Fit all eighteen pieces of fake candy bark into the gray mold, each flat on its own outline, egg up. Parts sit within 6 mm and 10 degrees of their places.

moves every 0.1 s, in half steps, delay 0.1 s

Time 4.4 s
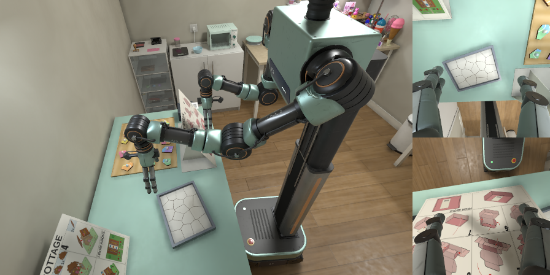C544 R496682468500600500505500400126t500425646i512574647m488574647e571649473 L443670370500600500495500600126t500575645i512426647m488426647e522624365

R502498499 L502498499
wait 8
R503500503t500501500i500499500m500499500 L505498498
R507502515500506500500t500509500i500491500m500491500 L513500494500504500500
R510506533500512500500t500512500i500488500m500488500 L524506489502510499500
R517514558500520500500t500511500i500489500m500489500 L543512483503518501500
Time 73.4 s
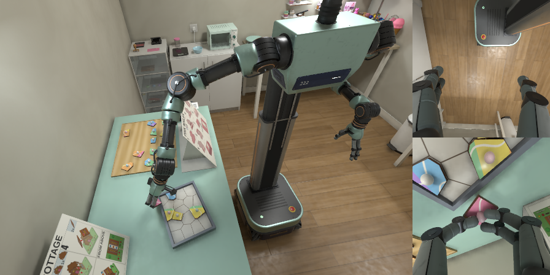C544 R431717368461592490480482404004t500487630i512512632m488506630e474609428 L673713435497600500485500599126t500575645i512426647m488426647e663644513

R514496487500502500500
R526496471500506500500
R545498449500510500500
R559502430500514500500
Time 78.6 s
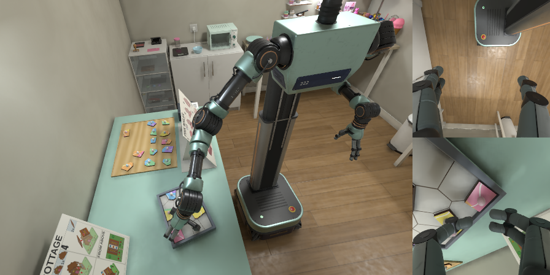C544 R458721337461592498461482410025t500478629i512521630m488520630e497640411 L673713435497600500485500599126t500575645i512426647m488426647e663644513

R437496579500502491500m500501501
R427498587500502489500
R425500592500502489500
R423500593501502488500
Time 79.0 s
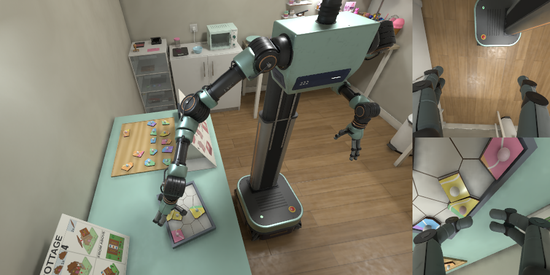C544 R444720354467594499459485410025t500478630i512521631m488521631e485630420 L673712435497600500485500599126t500575645i512426647m488426647e663644513

R436498581500502489500
R443496569500502491500
R461498550
R475498533500500496500
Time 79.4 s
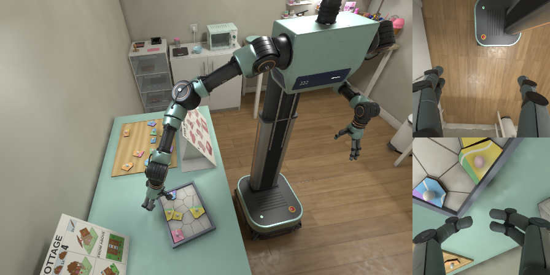C544 R431720370473596500457488411025t500478630i512521631m488521631e478618426 L673712435497600500485500599126t500575645i512426647m488426647e664644513

R490498517
hold
hold
hold
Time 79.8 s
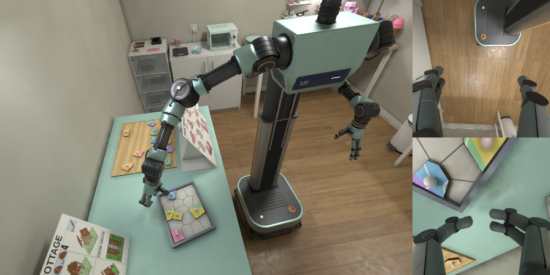C544 R428720373475597499457488410025t500478630i512521631m488521631e476616427 L673712435497600500485500599126t500575645i512426647m488426647e664644513

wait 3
R503498501
hold
hold
B498496496
B493486483
B486472466
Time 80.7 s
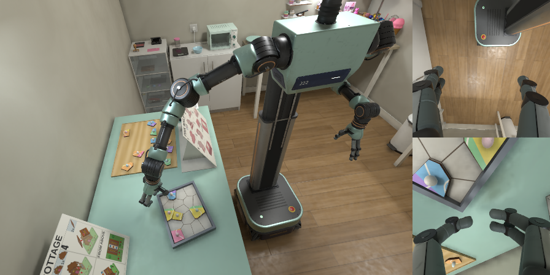C544 R428720374475597500456489411026t500478630i512521631m488521631e476616428 L672713435497600500486500599126t500575645i512426647m488426647e663644513

B478458450
B474450441
B473449439
B476455445
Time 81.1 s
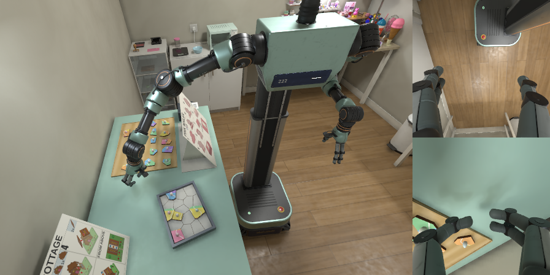C544 R398720405475597504444489418026t500478630i512521631m488521631e457616448 L649713431497600500500500600126t500575645i512426647m488426647e653644510

B481464457
B489479473
hold
hold
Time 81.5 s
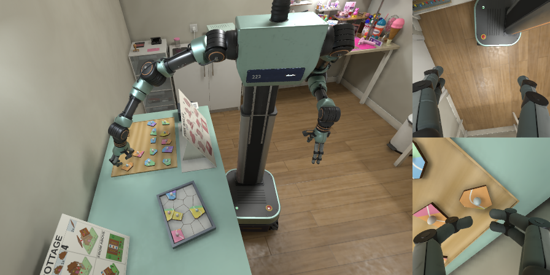C544 R378721433476597505436488424026t500478630i512521631m488521631e439615472 L630712431497600500511500599126t500575645i512426647m488426647e643644508

hold
hold
hold
hold
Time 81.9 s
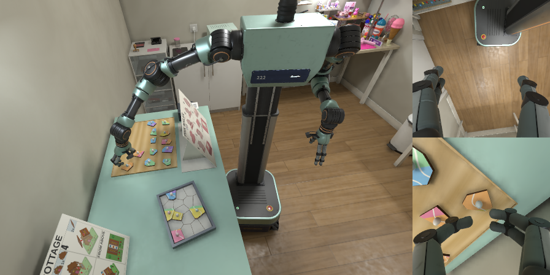C544 R380720431475597506436489424026t500478630i512521631m488521631e440616472 L632713430496600501510500599126t500575645i512426647m488426647e643644508

R499500503
hold
hold
hold
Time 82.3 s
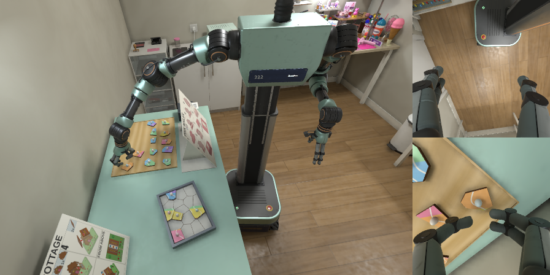C544 R379721432476597506436489424026t500478630i512521631m488521631e439616472 L631712431497600500510500599126t500575645i512426647m488426647e642644508

R504512498t500504500i500496500m500497500
R503530497t500505500i500495500m500495500
R505538496t500505500i500495500m500495500
R504532498t500504500i500495500m500495500
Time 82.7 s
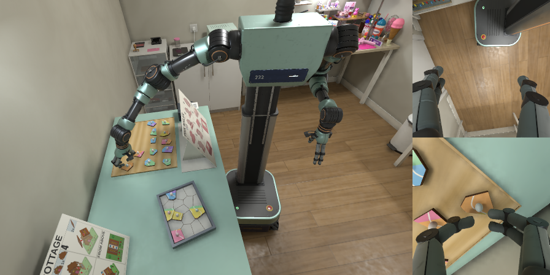C544 R380724431476597506436489424019t500482630i512517631m488518631e441620471 L631712430497600501510500599126t500575645i512426647m488426647e642644508

R504522500i500495500m500495500
R504512500t500503500i500495500m500495500
R502504499500498500500t500503500i500494500m500495500
Rt500504500i500494500m500495500
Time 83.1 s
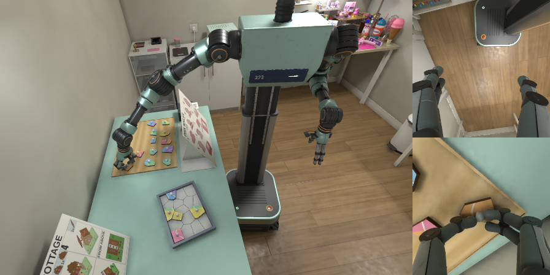C544 R380729431476597506436489424010t500485630i512512631m488512631e444626469 L631713430497600501510500599126t500575645i512426647m488426647e642644508

Rt500499500i500497500m500495500
R503498501i500500499m500495500
Rt500501499i500498498m500500499
Rt500504498i500496498m500499499
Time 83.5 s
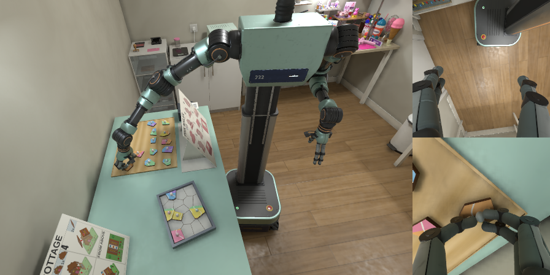C544 R380729431476597506436489424007t500485630i512510632m488507631e445627468 L631712430497600501510500599126t500575645i512426647m488426647e642644508

hold
Rm500499499
R501496502t500504498i500495498
hold
Rm500499500
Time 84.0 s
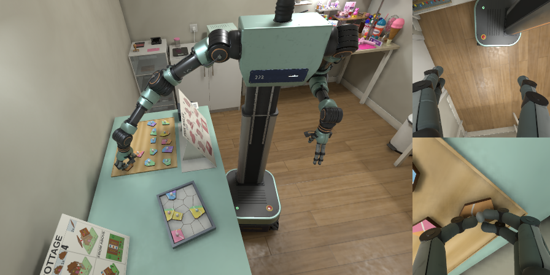C544 R380729431476597506436489424005t500486630i512511632m488507629e445627469 L631712430497600501510500599126t500575645i512426647m488426647e642644508

R500498500
hold
hold
R501486502
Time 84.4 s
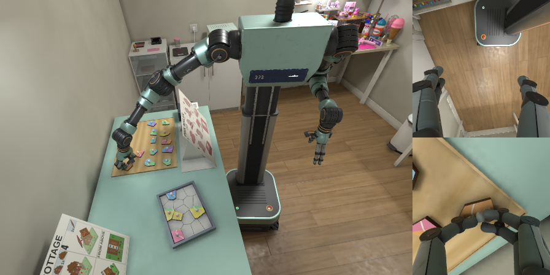C544 R380729431476597506436489424005t500486630i512511632m488506629e445627469 L631712430497600501510500599126t500575645i512426647m488426647e642644508

R504472498500502500500
R512456492501508502500
R527452481500518500500
R544460467500530500500
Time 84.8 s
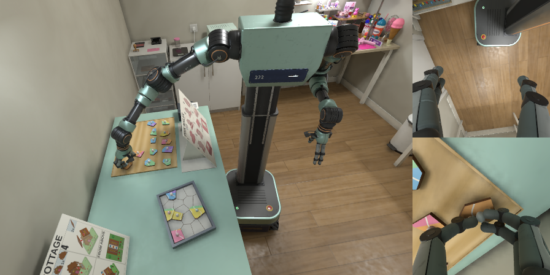C544 R380724430476597506435489425005t500486629i512511632m488506629e442621471 L631712430497600501510500599126t500575645i512426647m488426647e642644508

R562472453500544500500
R577484442500554500500
R584486434500562500500
R590490431500564500500
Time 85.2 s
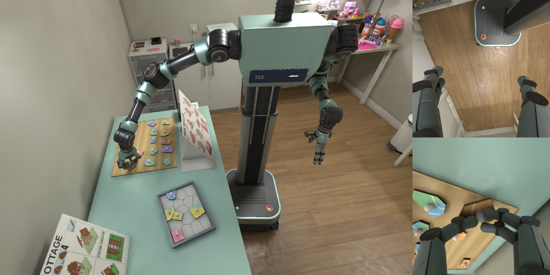C544 R392719422478597513416488447005t500486629i512511632m488506629e440619470 L631712430497600501510500599126t500575645i512426647m488426647e642644508

R590494431500564500500
R582498439500558500500
R570498447500550500500
R551498462500538500500
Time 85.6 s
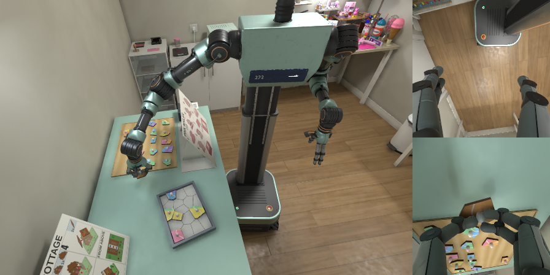C544 R409718408486597521402488487005t500486629i512511632m488506629e447630463 L631712430497600501510500599126t500575645i512426647m488426647e642644508

R535500476500526500500
R517500490
Rt500503499i500494497
hold
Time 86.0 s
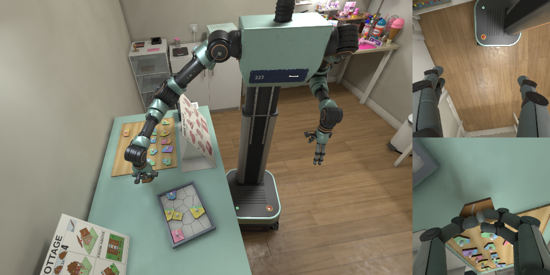C544 R417718402490597523401488507005t500486629i512511632m488506629e451636458 L631713430497600501510500599126t500575645i512426647m488426647e642644508

hold
R503498501
hold
B507505506
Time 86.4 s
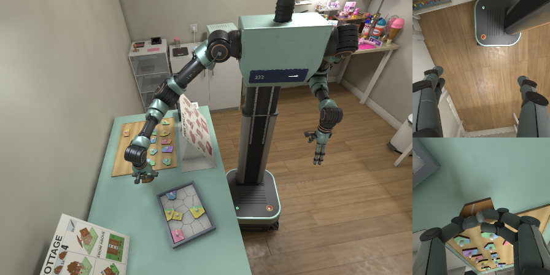C544 R417718402490597523401488507005t500486630i512511632m488506629e451636458 L631712430497600501510500599126t500575645i512426647m488426647e642644508

B518514515
B531524525
B541531533
B546536538
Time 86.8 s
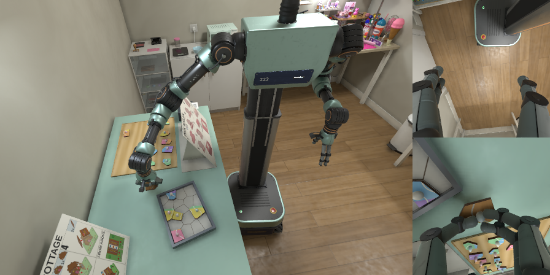C544 R426718387490597522401489502005t500486630i512511632m488506629e456636448 L639712426497600500506500600126t500575645i512426647m488426647e646644504

B546536537
B542533534
B533525528
B520516518
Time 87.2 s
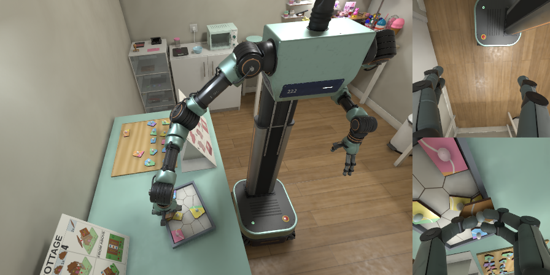C544 R452718352487597522401488491005t500486630i512511632m488506629e474636417 L659713412496600501495499600126t500575645i512426647m488426647e656644493

hold
hold
hold
hold
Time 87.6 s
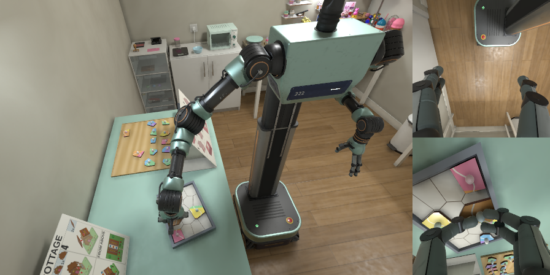C544 R456718348486597521401488489005t500486630i512511632m488506629e479635409 L662712412497600500493500600126t500575645i512426647m488426647e659644491

hold
hold
hold
hold
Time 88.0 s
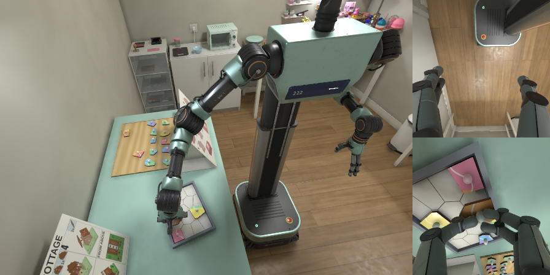C544 R456718347486597521401489489005t500486630i512511632m488506629e479636409 L662712412497600500493500600126t500575645i512426647m488426647e659644491

hold
hold
R503510501
R506520499
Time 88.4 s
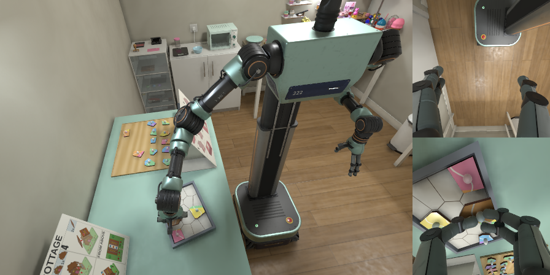C544 R456718347486597521401489489005t500486630i512511632m488506629e479636408 L662712412497600500493500600126t500575645i512426647m488426647e659644490

R508528499
R505526498
R504522498
R503514501
